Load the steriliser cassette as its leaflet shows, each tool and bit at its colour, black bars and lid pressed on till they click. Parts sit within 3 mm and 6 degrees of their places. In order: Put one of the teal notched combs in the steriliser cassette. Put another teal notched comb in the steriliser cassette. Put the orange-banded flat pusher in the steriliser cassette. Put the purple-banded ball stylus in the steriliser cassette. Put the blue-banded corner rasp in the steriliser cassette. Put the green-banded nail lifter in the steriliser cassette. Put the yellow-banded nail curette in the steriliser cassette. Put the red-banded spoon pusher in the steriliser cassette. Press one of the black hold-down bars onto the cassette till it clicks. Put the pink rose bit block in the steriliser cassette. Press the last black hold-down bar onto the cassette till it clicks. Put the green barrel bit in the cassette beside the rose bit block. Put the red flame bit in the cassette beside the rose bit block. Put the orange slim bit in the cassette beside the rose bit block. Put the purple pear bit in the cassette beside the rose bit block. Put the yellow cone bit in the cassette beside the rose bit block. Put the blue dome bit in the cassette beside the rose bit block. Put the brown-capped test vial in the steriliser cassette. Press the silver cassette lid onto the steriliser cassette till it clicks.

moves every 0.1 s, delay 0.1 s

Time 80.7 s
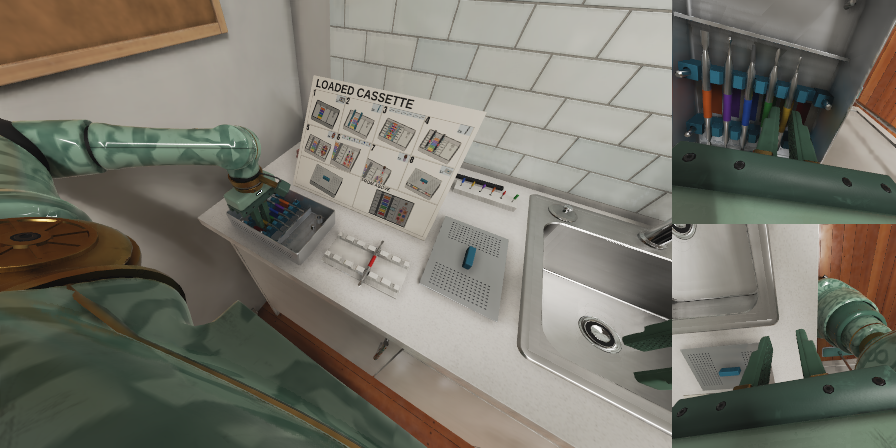C550 R589577261500600500461500408030e629535201 L451612344500600500449500414012e389541311 E534550

L500496499
L499486499
L501476499500502501500
L508471496500510501500
L519471492500519500500
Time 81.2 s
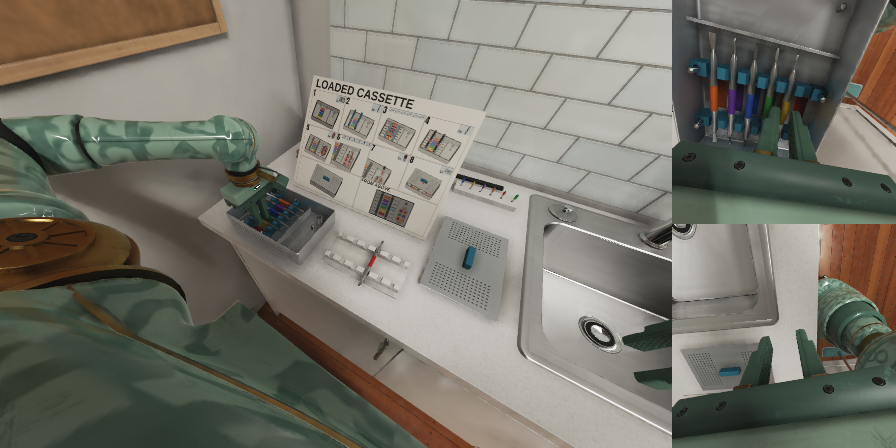C550 R589577261500600500461500408030e629535201 L452607343500600500448500415012e388540311 E534550

L535480485499526500500
L549490479499532500508
L554497477500534500500
L555501476500534500500
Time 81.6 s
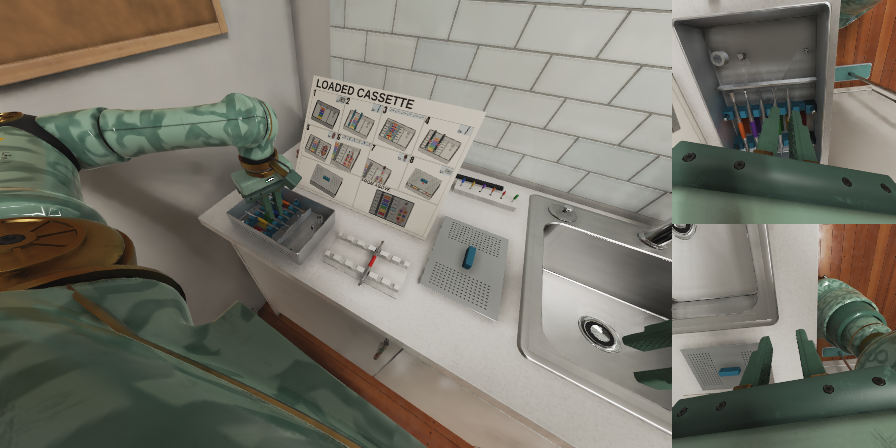C550 R589577261500600500461500408030e629535201 L466598337500600500420500440018e396545319 E534550

L555502475500534500500
L554502475500534500500
L555502475499534499500
L554502476499533499500
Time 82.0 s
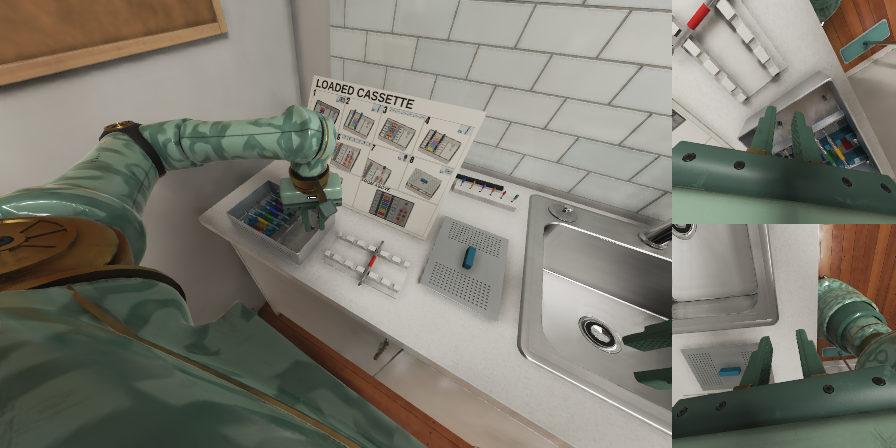C550 R589577261500600500461500408030e629534201 L490599327499600500401499488020e419554332 E534550

L552502477500532499500
L548502478500530499500
L537501483500523500500e544511499
L525501488500515500500
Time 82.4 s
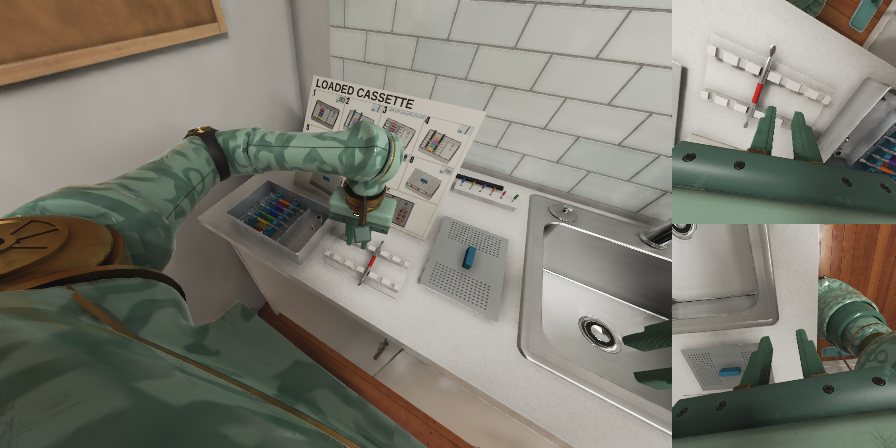C550 R589577261500600500461500408030e629534201 L513600318500600500407500536020e445558337 E534550

L512500494500508499500
hold
hold
hold
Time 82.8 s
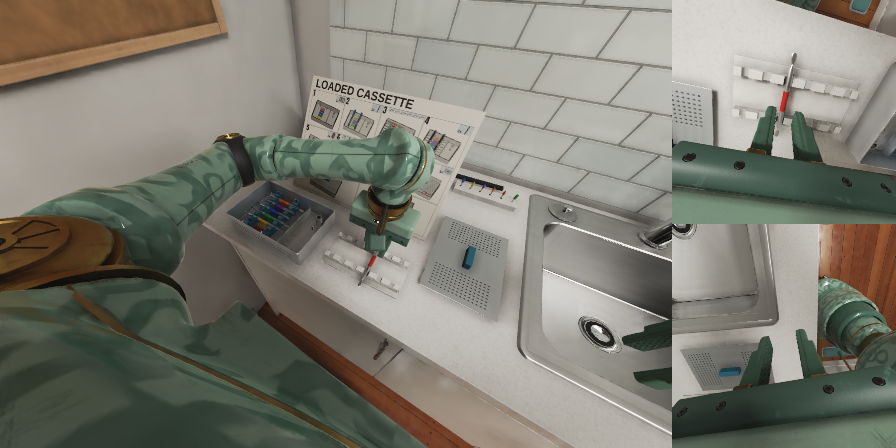C550 R589577261500600500461500408030e629535201 L520600315500600500413500550020e453561336 E534550

L500508500500499500500
L499515500
L499519500500498500500
L499520500
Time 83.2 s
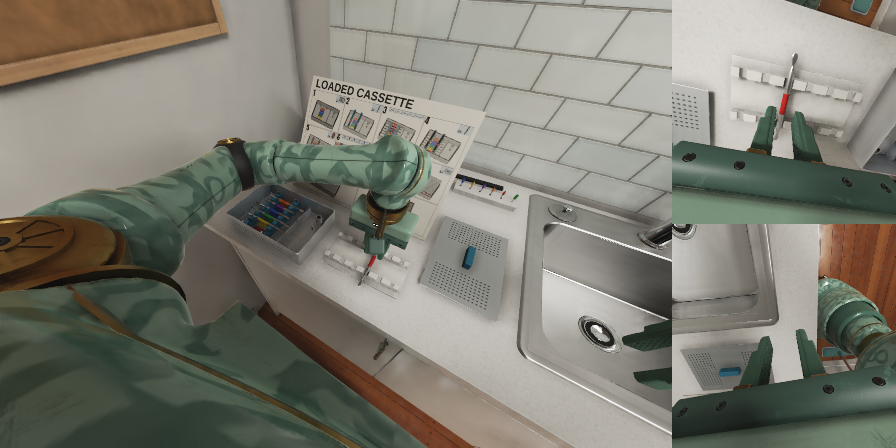C550 R589577261500600500461500408030e629535201 L520603315500600500413500549020e452563336 E534550

L500518499
L500514499
L500510499e498512495
L499507499
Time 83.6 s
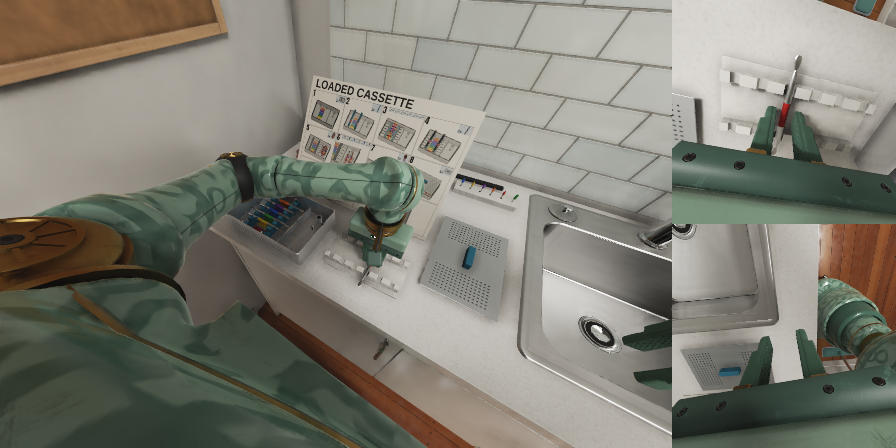C550 R589577261500600500461500408030e629535201 L520611315499600500412500547020e451569334 E534550

L499503500
hold
hold
L500500500500500499480
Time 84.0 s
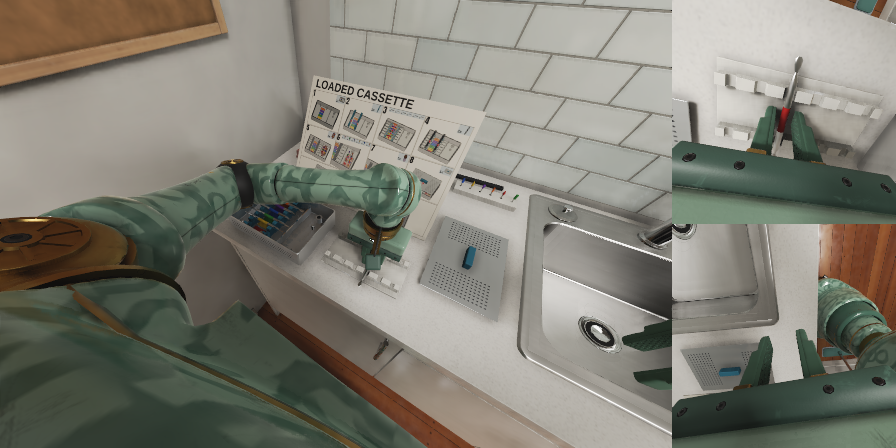C550 R589577261500600500461500408030e629535201 L519613315500600500412500548020e451571332 E534550

hold
L500500499500500500500
hold
hold
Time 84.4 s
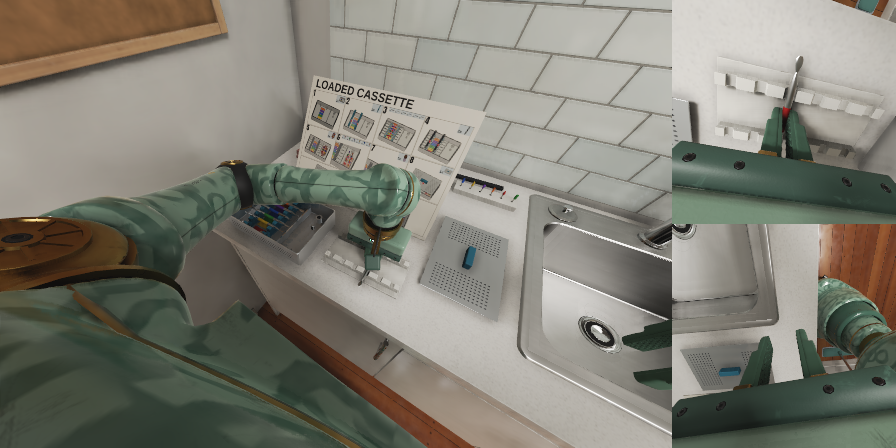C550 R589577261500600500461500408030e629535201 L520613315500600500412500548006e451572332 E534550

hold
L499489500500498500500
L497478501500494500500
L486471506500486500500
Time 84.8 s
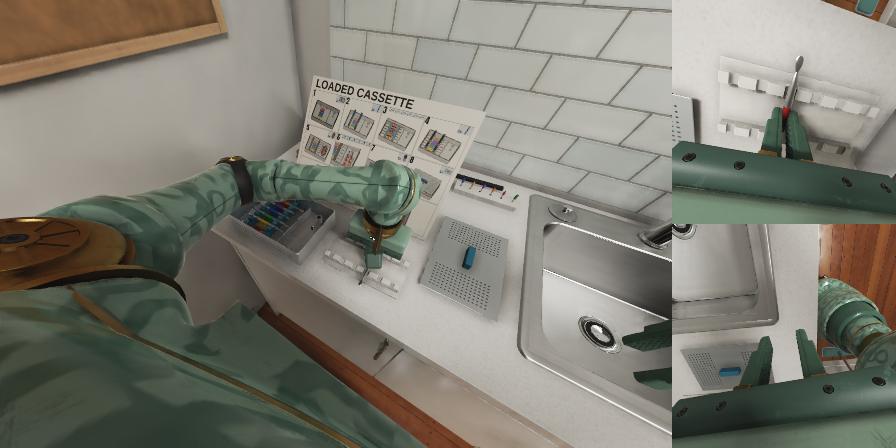C550 R589577261500600500461500408030e629535201 L519610315500600500411500545006e451570333 E534550

L472471510500477500500
L458479514499471500500e455475505
L449489518499469501500e444483497
L445496519499468501500e439487490
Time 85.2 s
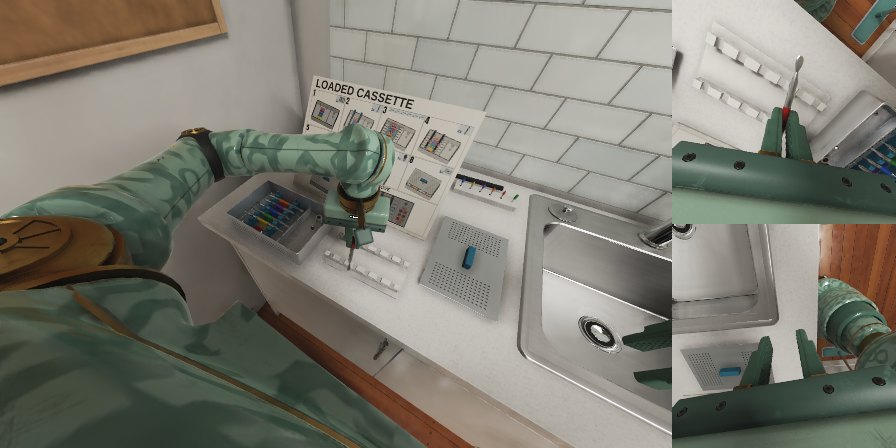C550 R589577261500600500461500408030e629535201 L505600319501600500401501511006e439558337 E534550

L445500519500468501500
L444502519500468501500
L444502520500468501500
L444502519500468501500
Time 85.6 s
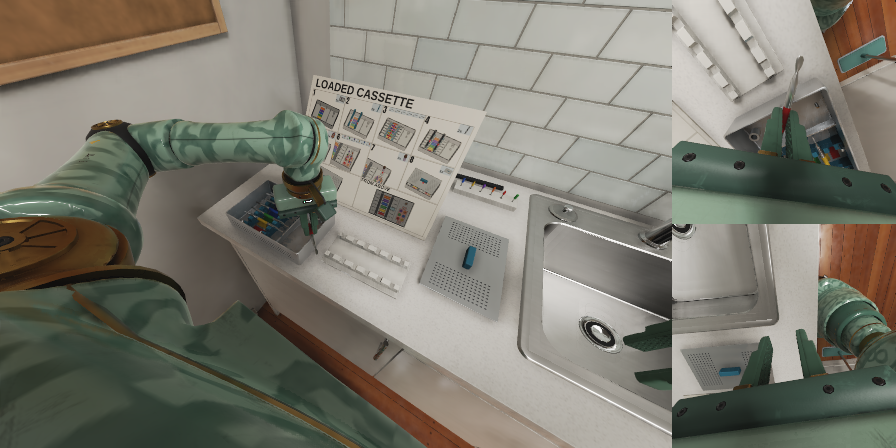C550 R589576261500600500461500408030e629534201 L484599327500600500405500469006e413552329 E534550

L445502519500469501500
L448502518500470500500
L452502517500472500500
L461501513501478501500
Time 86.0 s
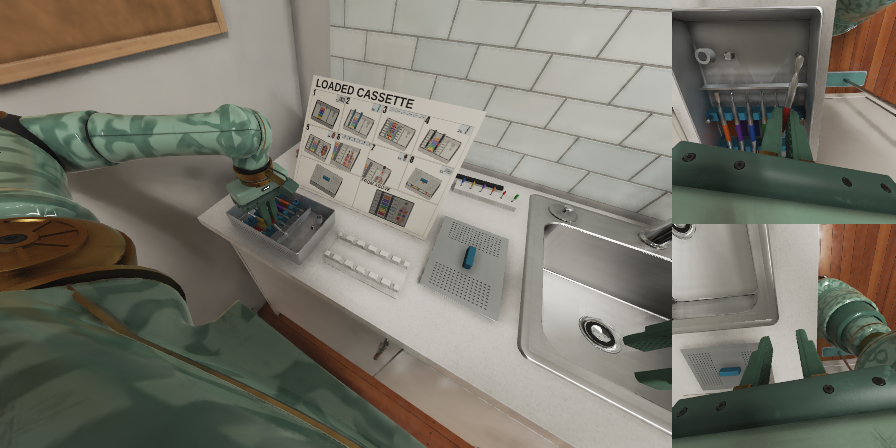C550 R589576261500600500461500408030e629535201 L458601336501600499434500425006e392542314 E534550

L473501509501485501500
L487500504500492500500
L496499501
hold
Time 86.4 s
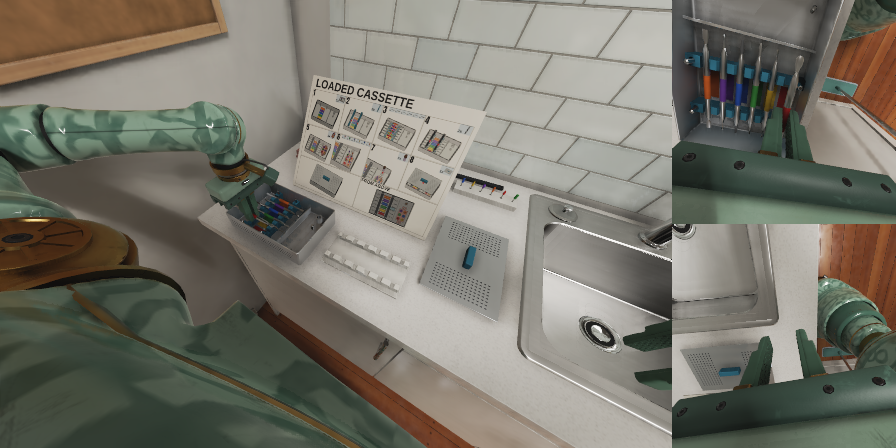C550 R589576261500600500461500408030e629535201 L449601339500600500449500414006e385536306 E534550

L500500500
L500501500
L500506500
L501512499
L501516499
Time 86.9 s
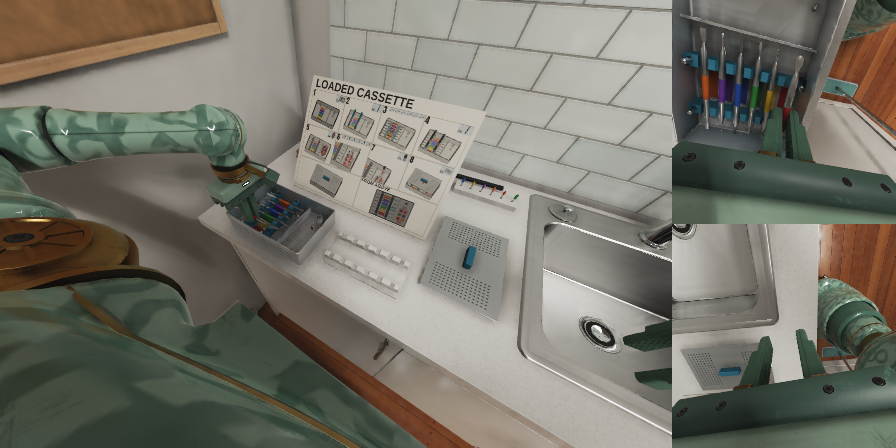C550 R589576261500600500461500408030e629534201 L448603339500600500449500414006e385537306 E534550

L500517500
L500515500
L500513499
L500509499
